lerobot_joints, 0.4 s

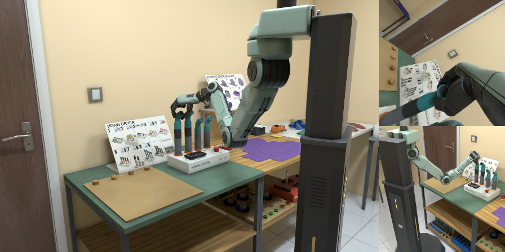R joints 43 38 93 49 -84 -64, 699 -339 308, 53 -14 -83, 76 52 39, 24, tips 19 34 148, 31 78 150, 8 77 149, -13 52 68. Torso joints 609. Base. Camera -232 968 584, 54 -82 -21, -84 -55 -2
{"j1.pos": 43.2, "j2.pos": 37.8, "j3.pos": 92.7, "j4.pos": 48.7, "j5.pos": -83.7, "j6.pos": -64.5, "grip.pos": 21, "thumb_x.pos": 19.5, "thumb_y.pos": 33.8, "thumb_z.pos": 148.0, "index_x.pos": 30.5, "index_y.pos": 77.7, "index_z.pos": 149.8, "middle_x.pos": 7.6, "middle_y.pos": 76.6, "middle_z.pos": 149.4, "ring_x.pos": -13.3, "ring_y.pos": 52.1, "ring_z.pos": 67.7, "t1.pos": 608.8, "forward.pos": 0.0, "left.pos": 0.0, "turn_left.pos": 0.0}

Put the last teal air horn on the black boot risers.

{"j1.pos": 43.1, "j2.pos": 37.5, "j3.pos": 92.5, "j4.pos": 48.6, "j5.pos": -83.4, "j6.pos": -64.8, "grip.pos": 9, "thumb_x.pos": 20.3, "thumb_y.pos": 33.9, "thumb_z.pos": 147.9, "index_x.pos": 30.5, "index_y.pos": 76.7, "index_z.pos": 149.8, "middle_x.pos": 7.6, "middle_y.pos": 75.7, "middle_z.pos": 149.5, "ring_x.pos": -13.3, "ring_y.pos": 52.2, "ring_z.pos": 67.7, "t1.pos": 608.9, "forward.pos": 0.0, "left.pos": 0.0, "turn_left.pos": 0.0}
